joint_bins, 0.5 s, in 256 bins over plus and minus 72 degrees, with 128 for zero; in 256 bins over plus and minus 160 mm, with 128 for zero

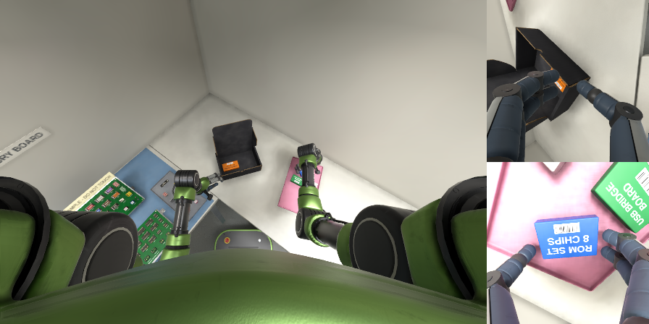R joints 11 7 77 -38 -69 -106, 513 -368 29, 0 0 -100, -25 97 0, 83, tips 0 -50 145, 12 51 147, -12 50 147. L joints -1 -20 116 4 -93 -51, 398 130 120, 43 -56 -71, -43 56 -71, 22, tips 0 20 145, 12 -19 147, -12 -20 147. Torso joints 812. Base. Head 0 63. Camera 96 -1 938, 45 0 -89, 0 -100 0

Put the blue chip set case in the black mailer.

128 128 127 128 128 128 136 128 134 128 128 119 128 128 120 128 128 128 128 128 128 128 46 128 128 128 128 128 128 128 128 128 128 128 128 128 128 128
